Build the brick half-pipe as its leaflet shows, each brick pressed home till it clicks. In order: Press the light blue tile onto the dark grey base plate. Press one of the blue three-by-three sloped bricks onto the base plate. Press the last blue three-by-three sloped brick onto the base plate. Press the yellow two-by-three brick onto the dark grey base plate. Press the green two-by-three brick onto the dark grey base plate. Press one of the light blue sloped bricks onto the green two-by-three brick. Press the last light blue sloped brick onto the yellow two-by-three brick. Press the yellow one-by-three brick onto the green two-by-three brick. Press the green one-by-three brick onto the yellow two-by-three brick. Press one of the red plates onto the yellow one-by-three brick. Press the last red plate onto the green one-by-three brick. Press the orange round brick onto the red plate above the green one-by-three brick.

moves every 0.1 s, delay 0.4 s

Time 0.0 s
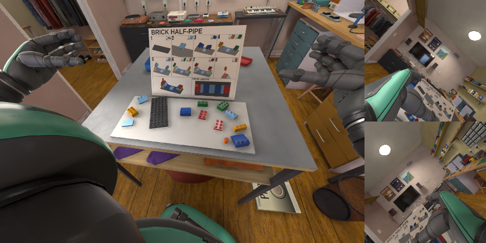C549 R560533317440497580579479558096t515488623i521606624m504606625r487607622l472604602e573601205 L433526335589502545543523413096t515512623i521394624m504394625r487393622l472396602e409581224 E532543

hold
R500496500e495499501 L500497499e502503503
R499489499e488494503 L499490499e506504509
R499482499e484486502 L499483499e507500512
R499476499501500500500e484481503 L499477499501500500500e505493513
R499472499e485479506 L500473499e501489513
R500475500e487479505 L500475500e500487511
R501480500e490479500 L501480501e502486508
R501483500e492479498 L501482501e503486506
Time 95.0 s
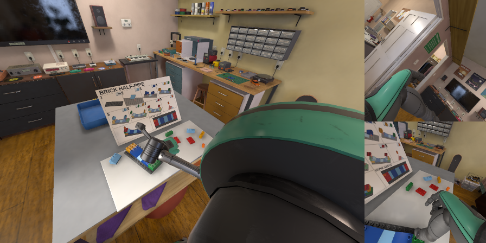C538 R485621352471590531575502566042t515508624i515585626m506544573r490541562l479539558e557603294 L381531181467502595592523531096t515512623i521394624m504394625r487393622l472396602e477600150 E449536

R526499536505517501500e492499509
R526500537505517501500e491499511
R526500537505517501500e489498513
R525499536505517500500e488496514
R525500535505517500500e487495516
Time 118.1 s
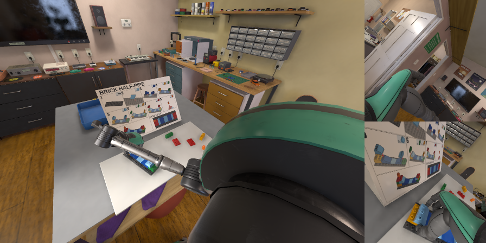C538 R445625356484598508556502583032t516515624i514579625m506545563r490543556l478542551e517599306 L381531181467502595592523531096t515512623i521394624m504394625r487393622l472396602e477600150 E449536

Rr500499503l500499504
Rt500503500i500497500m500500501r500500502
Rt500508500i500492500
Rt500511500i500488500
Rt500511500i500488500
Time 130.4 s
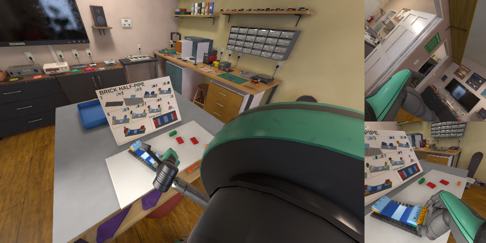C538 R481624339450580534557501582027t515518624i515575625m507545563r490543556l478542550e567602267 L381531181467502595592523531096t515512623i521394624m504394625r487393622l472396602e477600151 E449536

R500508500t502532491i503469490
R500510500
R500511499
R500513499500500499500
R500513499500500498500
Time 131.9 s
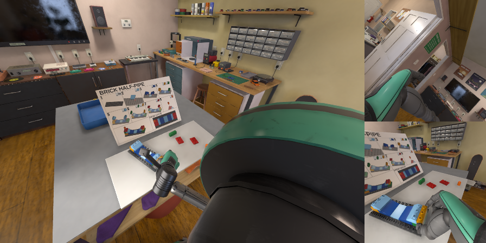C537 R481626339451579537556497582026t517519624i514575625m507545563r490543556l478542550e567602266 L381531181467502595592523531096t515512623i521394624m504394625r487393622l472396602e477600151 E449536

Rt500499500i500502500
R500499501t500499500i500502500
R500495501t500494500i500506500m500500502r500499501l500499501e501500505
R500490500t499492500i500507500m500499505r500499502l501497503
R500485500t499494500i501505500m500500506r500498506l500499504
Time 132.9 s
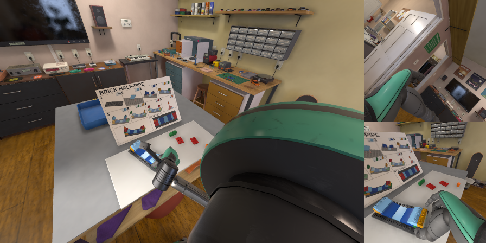C538 R481621339450580534557500582040t516509624i515584625m507544568r490541560l478540554e566603267 L381531181467502595592523531096t515512623i521394624m504394625r487393622l472396602e477600150 E449536

R509501541499506498500r500500502e486505523
R510503547499507498500r500501501e484505524
R511505550499507498500r500501501e483504526
R511506550498507497500r500501501e483502528
R511507549498508498500e483500528
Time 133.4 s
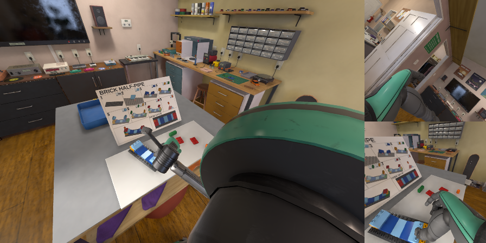C538 R483615350453581535561501580041t515509624i515585625m507543574r490539564l479539559e561605272 L381531181467502595592523531096t515512623i521394624m504394625r487393622l472396602e477600150 E449536

R511507547499508498500
R510507542499506498500
R508507535499505498500
R505508524500504499500
R503508514500502499500
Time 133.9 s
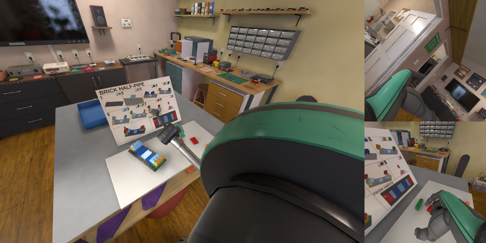C538 R488619374460584538570501571041t515508624i515585625m507543574r490540566l479539559e552606286 L381531181467502595592523531096t515512623i521394624m504394625r487393622l472396602e477600150 E449536

R502505506500501499500
R501501502
R500500500
hold
R500501499
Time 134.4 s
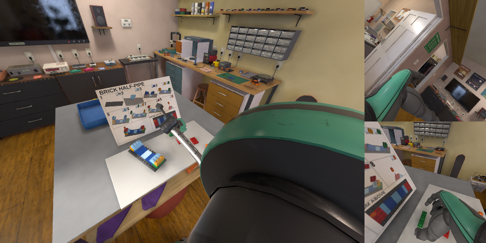C538 R492623391466586539576500565041t515508624i515586625m507543574r490540566l479539559e546605295 L381531181467502595592523531096t515512623i521394624m504394625r487393622l472396602e477600150 E449536

R500505499
R499509499
R499512499500500501500
R500513499t500503500i500497500e504500498
R500511500i500495500
R500508500t500509500i500489500m500500498r500500498l500500498
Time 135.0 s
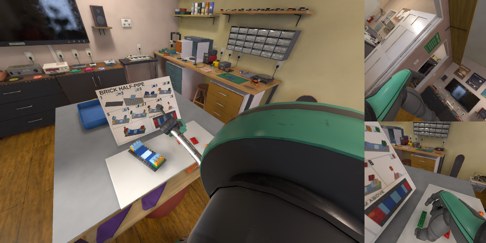C538 R492625391466586539576500565041t515508624i515586625m507543574r490540566l479539559e546605295 L381531181467502595592523531096t515512623i521394624m504394625r487393622l472396602e477600150 E449536

R500505500t500501500i500497500m499500500r499500500l500499500
R500503500i500502500r500500501l500500501
Rm500500501
hold
Rt500503500i500496500
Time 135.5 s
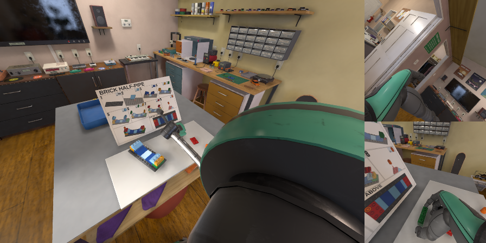C538 R492631391466585539576501565032t515514624i515578625m507543573r490540565l479539558e547606294 L381531181467502595592523531096t515512623i521394624m504394625r487393622l472396602e477600150 E449536

Rt500506500i500495500
Ri500495500
Rt500505500i500496500
Rt500504500i500496500
Rr500500499l500500499
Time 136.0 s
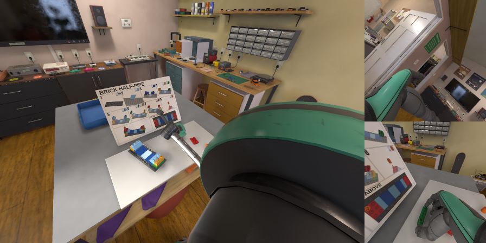C538 R492631391466585539576501565034t515513624i515580625m506543574r490540566l479539560e547606294 L381531181467502595592523531096t515512623i521394624m504394625r487393622l472396602e477600150 E449536

Rt500510499i501490499m500500498r500500497l500500498
Rt501517497i502483497m500500497l501500497
Rt501518497i502483497m500500497r500500497
Rt502520496i502481496m500500497r500500497l501501497
R500499500t501520496m500500497r500500497
R499493499m500500497r500500497l500500498
R495485497500499500500m500500497r500500497l500500498
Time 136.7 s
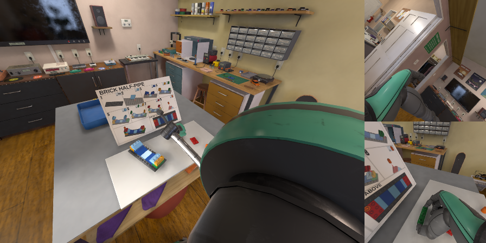C538 R492631391466585539576501565026t515518624i516575625m506543572r490540564l479539558e547606294 L381531181467502595592523531096t515512623i521394624m504394625r487393622l472396602e477600150 E449536

R487480493500498500500
R478478489500497500500m500500497r500501497l500501498
R469476484500495500500
R464475481500494500500e483499508
R461475480500494500500t502519496m500501498r499501499l500501498e481498509
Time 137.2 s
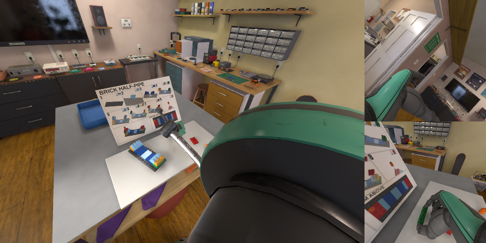C538 R491627390465585539575501566026t515518624i516575625m506543567r491540559l479540554e546606294 L381531181467502595592523531096t515512623i521394624m504394625r487393622l472396602e477600150 E449536

R460476480500494500500
R460478479499494500500
R459480478499494500500m500501499r500501499
R458483478500493500500
R458489478500493500500e481494510
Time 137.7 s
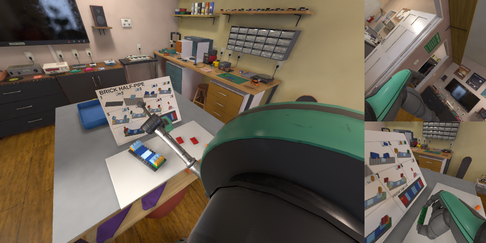C538 R472614380462585536569501573026t515518624i516575625m506544564r490541557l478541552e538606297 L381531181467502595592523531096t515512623i521394624m504394625r487393622l472396602e477600150 E449536

R463505480500494500500e490494511
R471520485500495500500e495499502
R482529491e500503494
R493531496
R499526499
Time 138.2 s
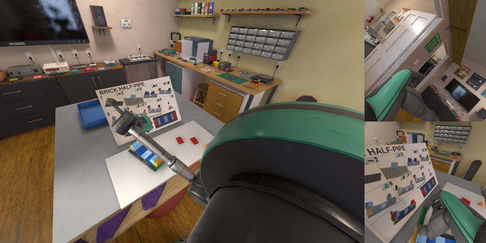C538 R450606368458586530560501580027t515518624i516575625m506545563r490542556l478542551e524604300 L381531181467502595592523531096t515512623i521394624m504394625r487393622l472396602e477600150 E449536

R500519500
R500509500
hold
R501500500
hold
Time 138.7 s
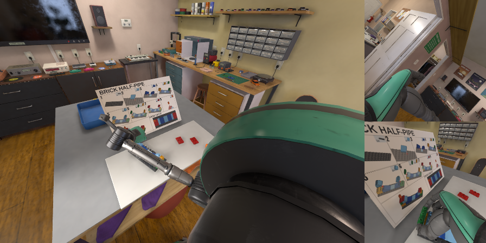C538 R443620364457586529557501582027t515518624i516575625m506545563r490542556l478542551e524604298 L381531181467502595592523531096t515512623i521394624m504394625r487393622l472396602e477600150 E449536

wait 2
R502501501499500500500
R504502502498500499500
R504503500
R503504499
R502504499
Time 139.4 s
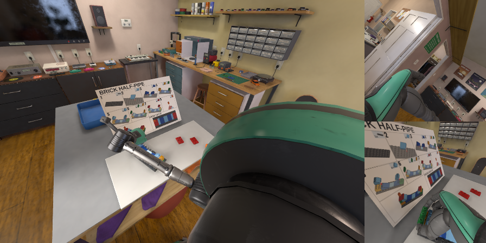C538 R443622364457586529557501582027t515518624i516575625m506545563r490542556l478542551e525605298 L381531181467502595592523531096t515512623i521394624m504394625r487393622l472396602e477600150 E449536

R501503499
R500502499
R499501499
R500500500
R501501502
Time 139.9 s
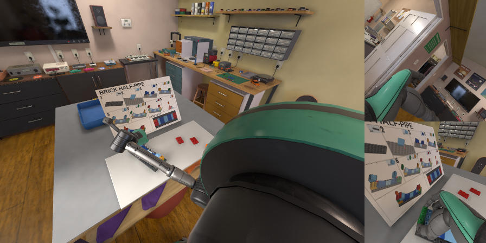C538 R445624364458586527557502582027t516518624i516575625m506545563r490542556l478542551e526605297 L381531181467502595592523531096t515512623i521394624m504394625r487393622l472396602e477600150 E449536

R501502502
R500503500
hold
hold
Rt502523495i502477495r500501500
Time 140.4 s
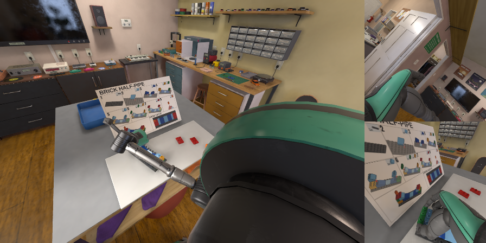C538 R445624364458586528557502582027t516518624i516575625m506545563r490542556l478542551e526605297 L381531181467502595592523531096t515512623i521394624m504394625r487393622l472396602e477600150 E449536

R500503499t502530491i503470491
R500505499t502531491i503469491
R501508498t502532491i504468490
R502510497
R502511497
R502512497500501499500
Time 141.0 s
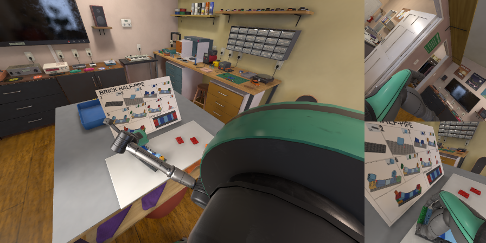C538 R445624364458586528557502582026t516519624i515575625m506545563r490543556l478542551e526605297 L381531181467502595592523531096t515512623i521394624m504394625r487393622l472396602e477600150 E449536

R501512498500501498500
R500512498500500498500
R500511499500500497500
hold
hold
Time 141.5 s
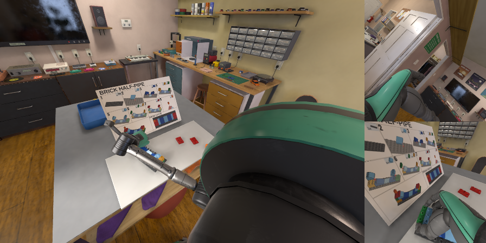C537 R445625364457586529557501582026t518519624i516575625m506545563r490543556l478542551e527606296 L381531181467502595592523531096t515512623i521394624m504394625r487393622l472396602e477600151 E449536

R500506500497500500500t499524494i501476494
R500502502496500501500t499508499i500491499
R499501502t500499500i500501500
R499500501t501499500
R499500501499500500500t501499500i500502500
